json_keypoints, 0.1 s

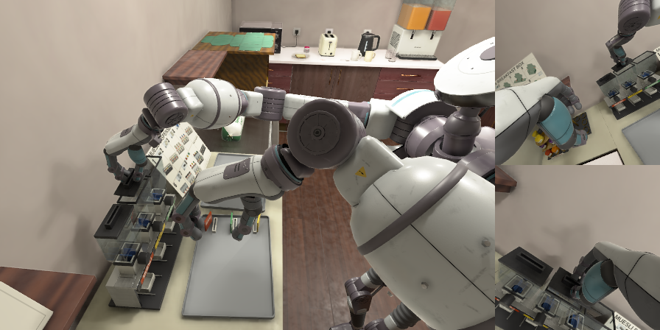R 941 -154 370, 7 -7 -99, 97 -21 9, 9, tips 22 43 153, 33 72 154, 9 72 154. L 717 188 491, 16 -3 -99, -97 20 -16, 50, tips 21 -23 153, 34 -93 154, 9 -93 154. Base. Camera 727 517 867, -15 -79 -59, -98 18 1
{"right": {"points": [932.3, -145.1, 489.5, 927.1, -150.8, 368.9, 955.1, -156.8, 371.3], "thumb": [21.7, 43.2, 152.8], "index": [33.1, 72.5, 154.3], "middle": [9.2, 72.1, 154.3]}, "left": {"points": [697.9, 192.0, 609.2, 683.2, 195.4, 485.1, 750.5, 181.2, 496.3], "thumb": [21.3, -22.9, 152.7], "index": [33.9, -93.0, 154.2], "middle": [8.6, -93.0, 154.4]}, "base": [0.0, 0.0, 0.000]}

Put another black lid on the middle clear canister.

{"right": {"points": [933.5, -148.9, 481.3, 934.0, -155.3, 361.1, 953.5, -159.5, 363.0], "thumb": [23.9, 64.8, 145.2], "index": [31.4, 61.9, 150.7], "middle": [8.2, 61.5, 149.7]}, "left": {"points": [697.0, 190.8, 609.8, 682.3, 194.2, 485.7, 749.6, 180.0, 496.9], "thumb": [21.4, -23.0, 152.7]}, "base": [0.0, -0.1, 0.000]}
